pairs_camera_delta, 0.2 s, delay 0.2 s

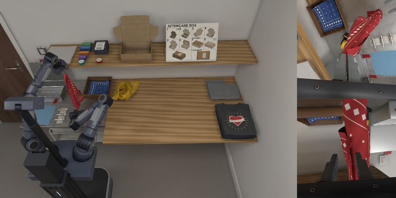R -609 79 1883, -15 -55 82, -99 14 -8, 31. L -659 -206 1706, 3 33 94, -43 85 -29, 2. Base. Camera 2449, -3 -66 -75

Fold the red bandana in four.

R: position x=-1 y=-4 z=+5 rotation rx=+0.0 ry=-2.0 rz=+2.4 grip=-3 | L: position x=+0 y=+0 z=+0 rotation rx=+0.0 ry=-0.1 rz=-0.1 grip=-2 | base forward=+0 left=+0 turn_left=+0.0
